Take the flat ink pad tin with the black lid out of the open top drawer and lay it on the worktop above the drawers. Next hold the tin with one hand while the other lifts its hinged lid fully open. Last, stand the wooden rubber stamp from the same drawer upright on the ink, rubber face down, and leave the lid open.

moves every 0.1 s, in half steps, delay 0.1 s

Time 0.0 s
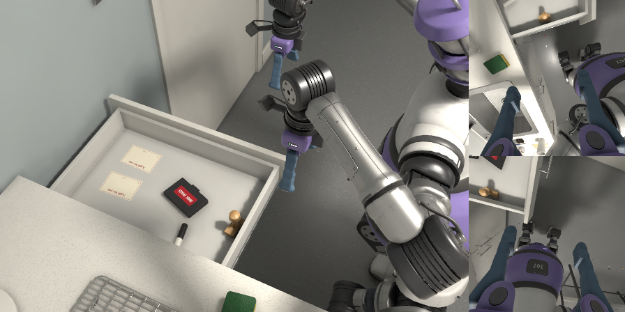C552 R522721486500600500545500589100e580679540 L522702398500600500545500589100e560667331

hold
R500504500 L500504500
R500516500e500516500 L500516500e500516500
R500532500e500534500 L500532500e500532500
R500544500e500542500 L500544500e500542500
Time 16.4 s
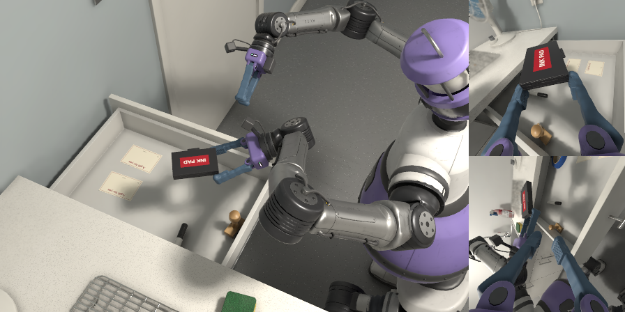C552 R494741482461547421521588542021e582741562 L479752441406535493493500600070e517701373

R492498498 L535492545500534500500e507496487
R496500499496500501500 L535492547500534500500e505498487
L537492545500534500500
L537492545500536500500
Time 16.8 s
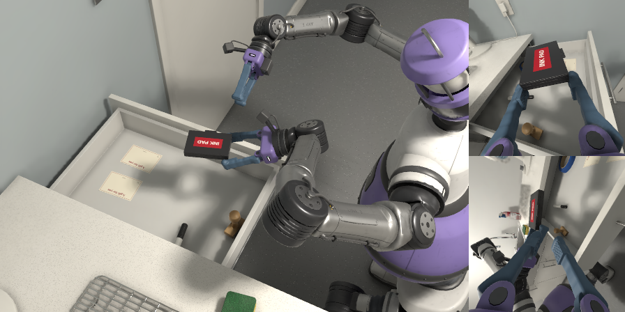C552 R493741482460542419519591538021e582743562 L487751451408535518519500598070e518700370

R502498500 L536492543500534500500
L533494538502530500500
L526496530500524500500e498506489
L516496520500516500500e498508491
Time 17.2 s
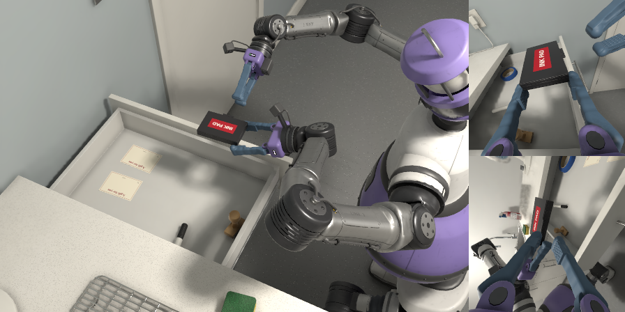C552 R493741482459542419519591538021e582743563 L494749460414534538541500591070e519700368

L508498512500508500500
L503498505500504500500
hold
L500500500
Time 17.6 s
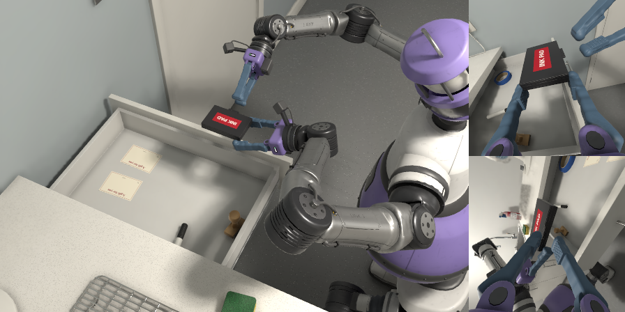C552 R493741482459542419519591538021e582743563 L495749461416535542545500589070e519701367

hold
hold
R492506480500502500500
R483512464
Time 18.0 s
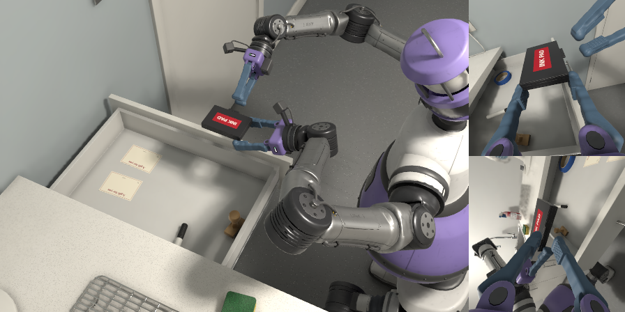C552 R492741480459542419520591537021e582743562 L495749461416535542545500589070e519701367

R483510464502502500500
R487506475
R493500486500502502500
hold
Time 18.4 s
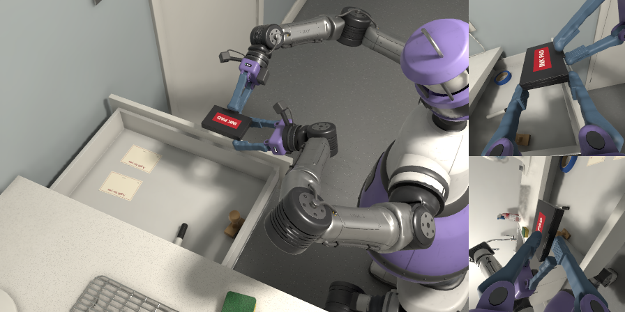C552 R490743474458542420520591538021e578743558 L495749461416535542545500589070e519701367

hold
R500500500500500500480
hold
hold
hold
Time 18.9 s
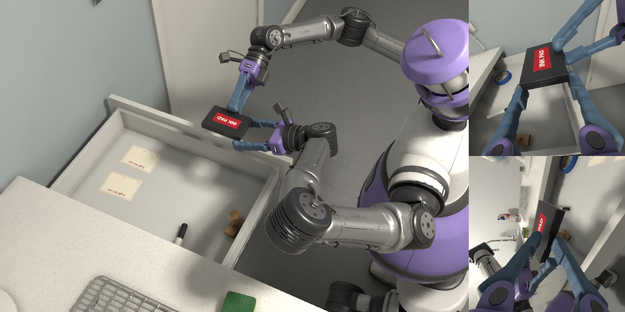C552 R489743474458542420519591538007e578743558 L495749461416535542545500589070e519701367

hold
hold
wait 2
R500496500
R500490500
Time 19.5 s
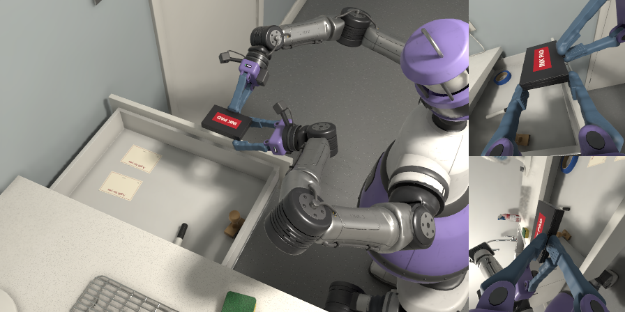C552 R489743474458542420519591537002e578743558 L495749461416535542545499589070e519701367

R500482500
R500474498500500498514
R497470495500500498500
R494458489
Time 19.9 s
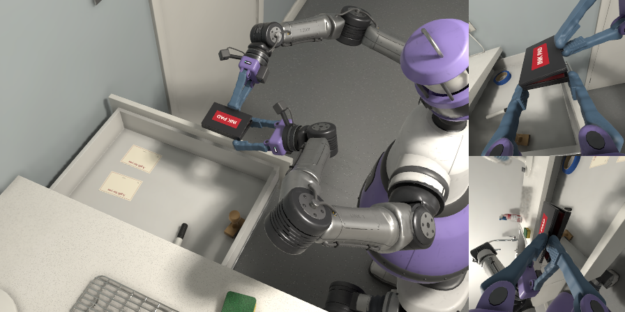C552 R489738474458542420520591538008e578740557 L495749461416535542545500589070e519701367

R487452475
R482452463
R477456456
R476462452e476464450
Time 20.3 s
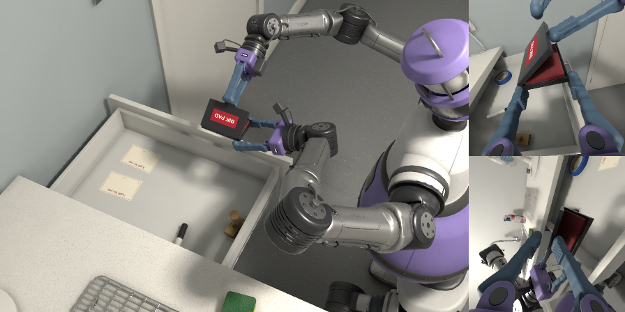C552 R486728468458542420520591537020e573733548 L495749461416535542545500590070e519701367

R473472447
R469484444
R468498442
R470510442
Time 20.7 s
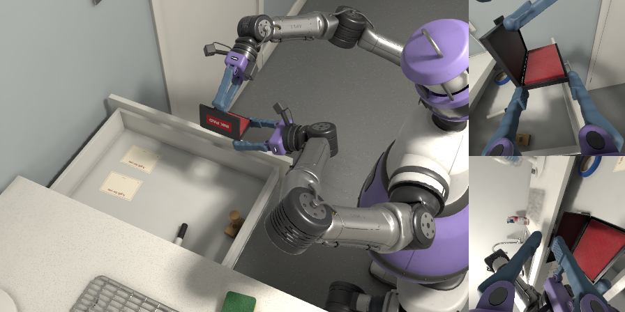C552 R480723455458542420520591538020e567728535 L495749461416535542545500589070e519701367

R473526447
R475538454
R480544463
R486544472
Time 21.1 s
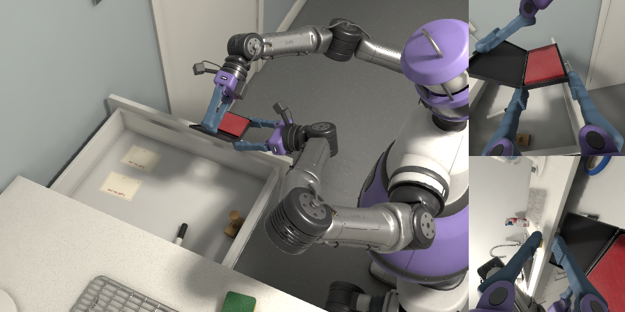C552 R474729444458542420520591537020e563732525 L495749461416535542545500589070e519701367

R491538484
R496530491
R498518498
hold
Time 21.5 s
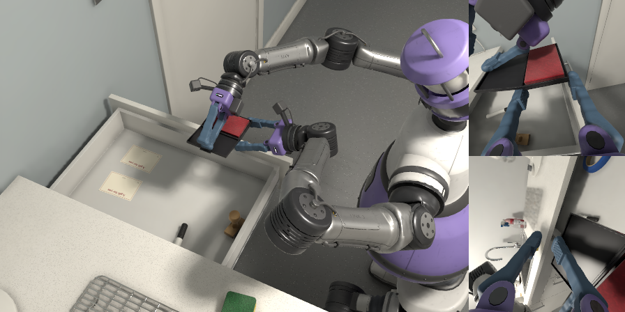C552 R472737441458542420520591537020e562735524 L495749461416535542544499590070e519701367

R500502500
hold
hold
hold
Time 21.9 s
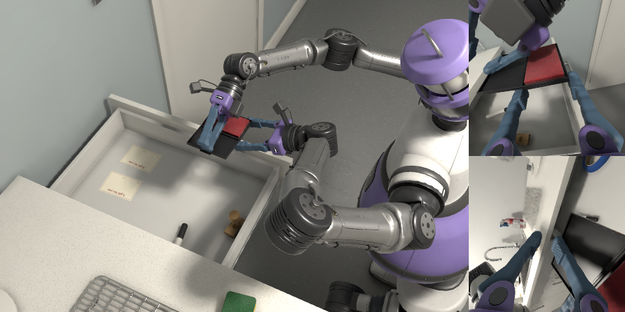C552 R472737441458542420520591537020e562735524 L495749461416535542545499590070e519701367

R506478511
R514456528 L498500498500498502500
R527442545 L490502488500490502500
R538444558 L479504475500482500500
